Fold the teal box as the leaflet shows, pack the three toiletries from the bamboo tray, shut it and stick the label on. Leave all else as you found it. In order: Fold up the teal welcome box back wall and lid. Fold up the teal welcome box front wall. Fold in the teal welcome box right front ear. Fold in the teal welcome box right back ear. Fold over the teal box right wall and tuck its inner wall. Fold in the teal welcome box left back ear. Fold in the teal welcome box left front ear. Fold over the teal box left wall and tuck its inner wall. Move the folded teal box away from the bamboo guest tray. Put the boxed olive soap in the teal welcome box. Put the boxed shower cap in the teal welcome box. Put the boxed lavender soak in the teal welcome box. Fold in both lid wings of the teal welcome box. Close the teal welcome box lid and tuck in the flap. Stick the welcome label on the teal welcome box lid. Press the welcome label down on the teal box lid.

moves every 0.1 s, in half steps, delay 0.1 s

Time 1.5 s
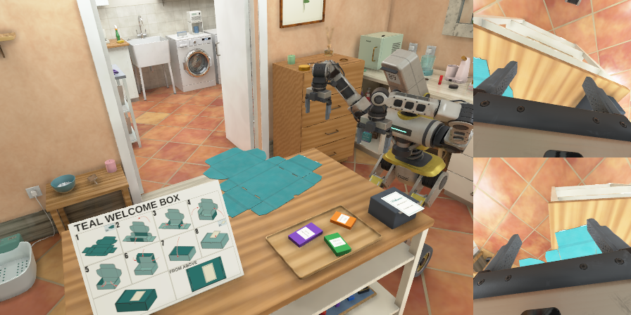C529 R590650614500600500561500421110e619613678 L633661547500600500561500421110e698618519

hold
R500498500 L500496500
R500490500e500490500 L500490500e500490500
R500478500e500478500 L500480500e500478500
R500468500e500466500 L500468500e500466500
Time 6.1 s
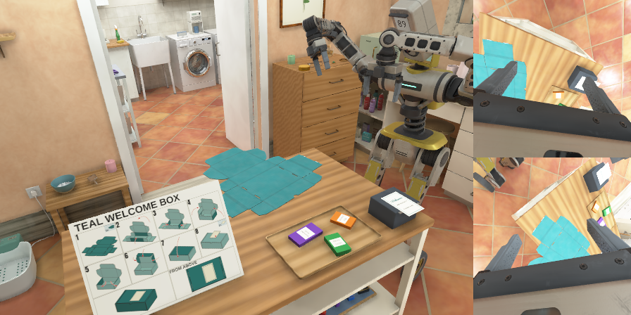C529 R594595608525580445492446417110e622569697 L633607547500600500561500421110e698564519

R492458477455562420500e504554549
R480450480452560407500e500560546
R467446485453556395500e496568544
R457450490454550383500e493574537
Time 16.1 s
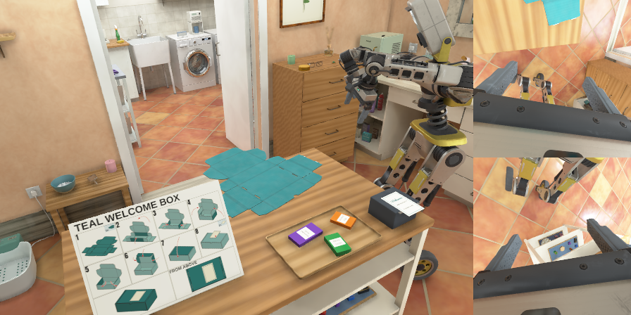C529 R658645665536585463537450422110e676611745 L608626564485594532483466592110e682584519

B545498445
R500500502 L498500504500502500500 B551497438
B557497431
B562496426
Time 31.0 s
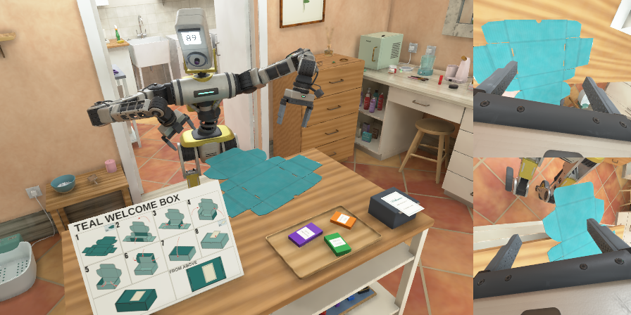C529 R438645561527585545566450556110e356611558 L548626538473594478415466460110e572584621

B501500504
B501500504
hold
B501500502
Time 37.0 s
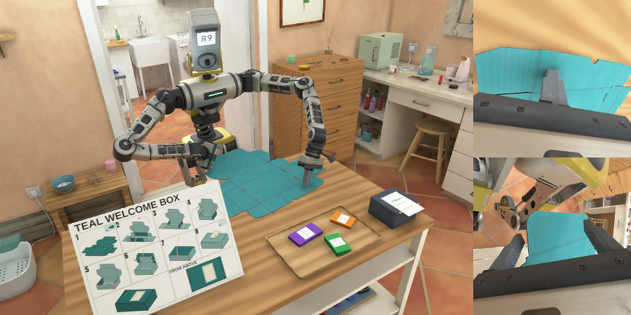C529 R465692597533562571540423549100e382639532 L562694530473590465427457447000e574614614

hold
hold
R502500496
hold
hold
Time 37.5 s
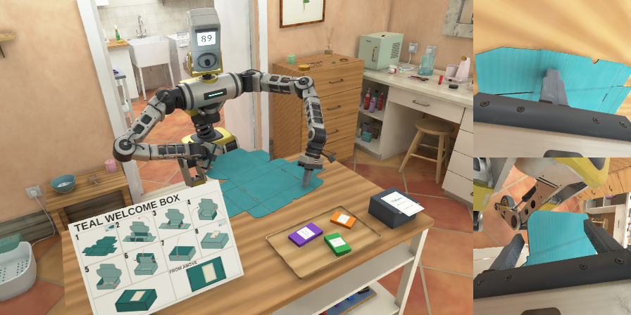C529 R465692597533562571540423549100e382639532 L562694530473590465427457447000e574614614

R502500498
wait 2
R509446493507510509500
R515394487516520518500
R520374480520524520500e495444488
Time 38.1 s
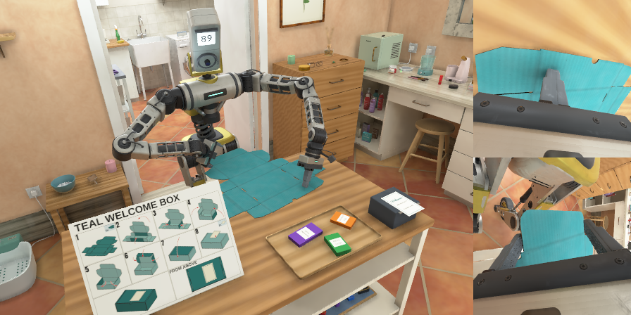C529 R466681595534561572548423542100e381635531 L562694530473590465427457447000e574614614

R526376474520524520500
R531376467520522522500
R536380461520522522500
R543384452520526520500
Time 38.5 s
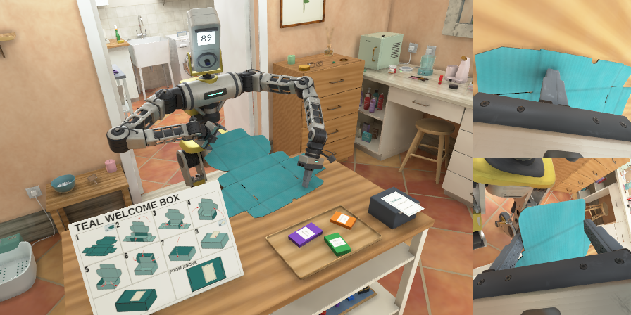C529 R472656589537556574565428522100e382624528 L562694530473590465427457447000e574614614

R547390444520530520500
R552398434520538524500
R557406427518548528500e517448489
R560418419517556532500e515442493
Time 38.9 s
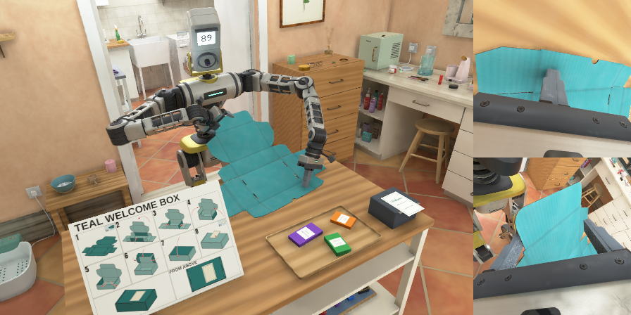C529 R482634575547554569580440492100e386615525 L562694530473590465427458447000e574614614

R560426415515560532500
R558434409515560532500
R559444407515558532500
R559462407515556530500
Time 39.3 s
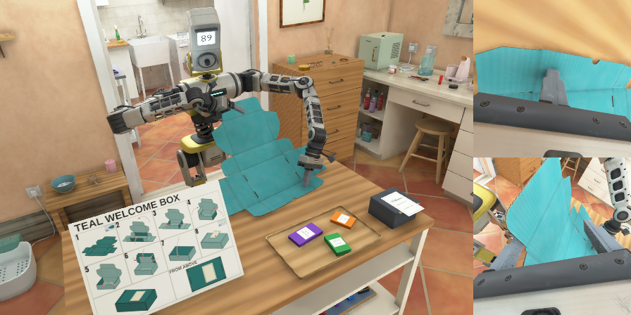C529 R492620559559559555581460456100e389606524 L562694530474590465427458447000e574614614

R558480409513554529500
R556496415512552527500e542458498
R551506424510546525500e540462500
R532506453505528514500
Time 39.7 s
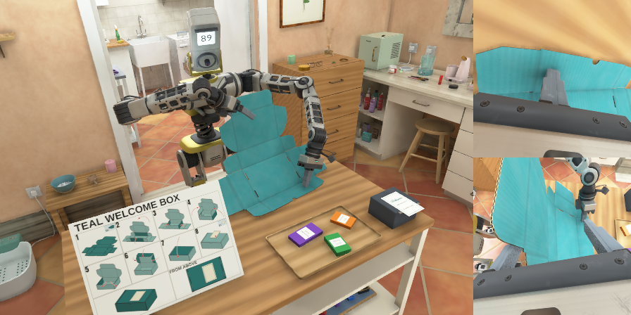C529 R505616539563569536561484423100e400595523 L562694530474590465427458447000e574614614

hold
R502506496500502500500
hold
R504504500500500500460
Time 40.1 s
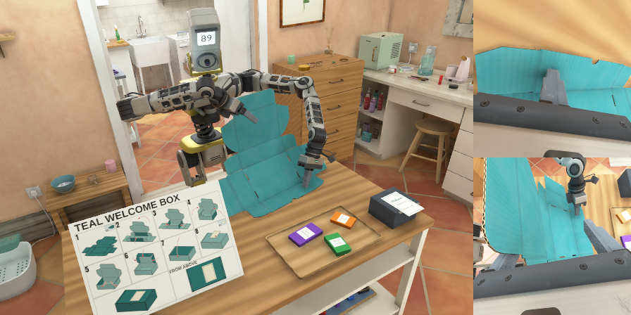C529 R506616537563570533558486420100e401594523 L562694530474590465427458447000e574614614

R504504502498500500460
R502504500498500500460
R500504498500500500460
R502502498500500500460
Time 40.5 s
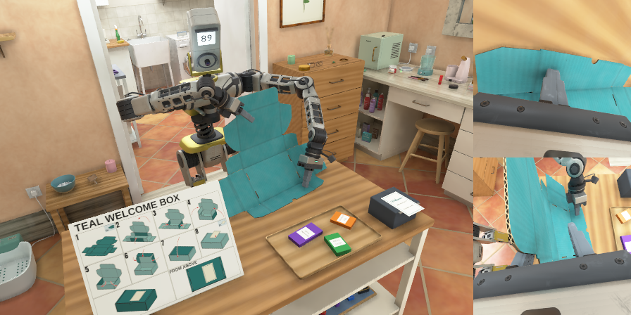C529 R506617537563570533558486420021e401594523 L562694529474590465427457447000e574614614

R502502498500500500479 L500514502502502500500
hold
hold
hold
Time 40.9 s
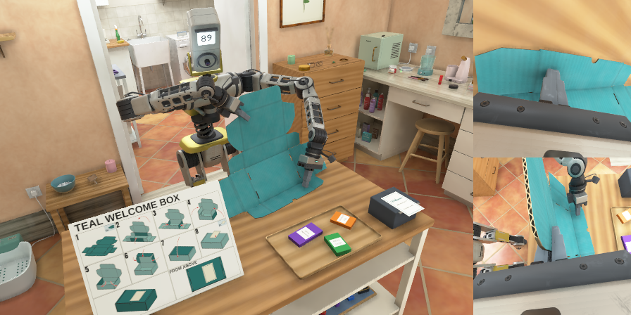C529 R506616537563570534558486420002e401594523 L562694529473590465427457447000e574615614

hold
R509530489517500512500
R511556485532500523500
R500584502525500516500
R484598527506502505500
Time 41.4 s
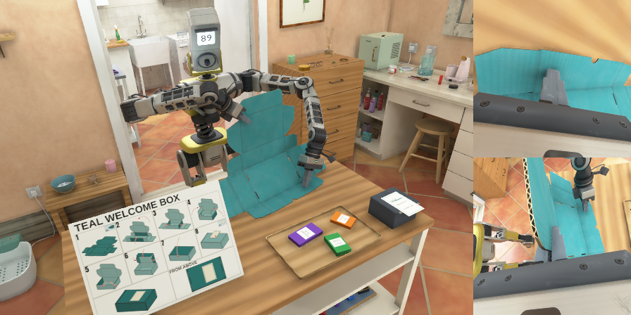C529 R507623536555571545559505420002e406599521 L562694529473590465427457447000e574614614

R474604538494502495500e454534502
R479600532493502493500 L502508502
R488564519494500495500 L508472503506502503500
R493524511 L514436505510504505500
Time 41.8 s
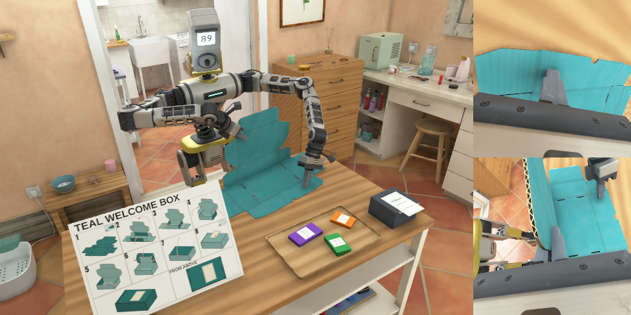C529 R502644543556571543559503419002e399605522 L562693530473590466426458447000e574614614

R479506530 L513422511512504505500
R459506557 L504434520512506503500e500458504
R455514556 L490456525514506497500e498460504
R468520541 L479472528515504493500e498464504
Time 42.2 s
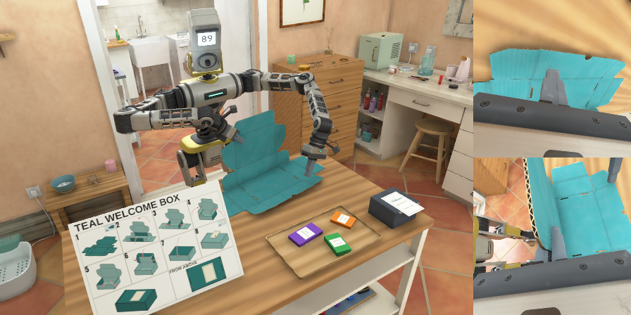C529 R497645549557571542558501419002e394605523 L564680532469591473426459446000e575608615

R484516523 L486488519511500495500
R495510510 L497498508
hold
hold
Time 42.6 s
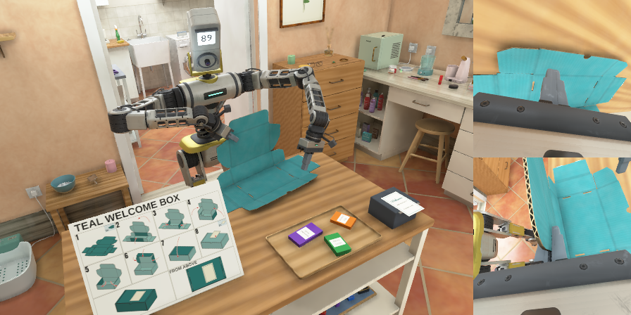C529 R493647555557571541558500419002e390605524 L561677536472594480424466445000e575603616

hold
hold
L500500498
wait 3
R502508500500500500500 L505516468510492497500
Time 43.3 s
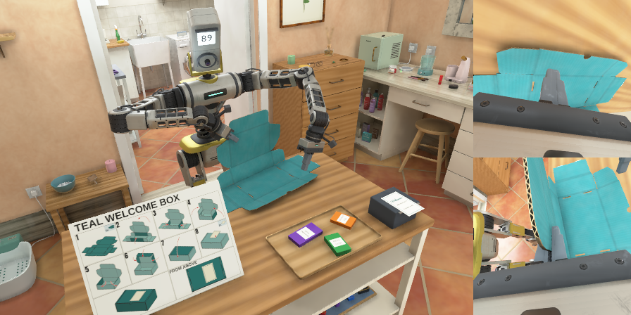C529 R493647555557571542558501419002e390605524 L561677536472594480424466445000e574603616

R502506498 L510532439523482492500
R500506496498500500500 L506544432525482492500
R501506494496500498500 L507550448519484494500
R500506496496500498500 L505556470512490497500
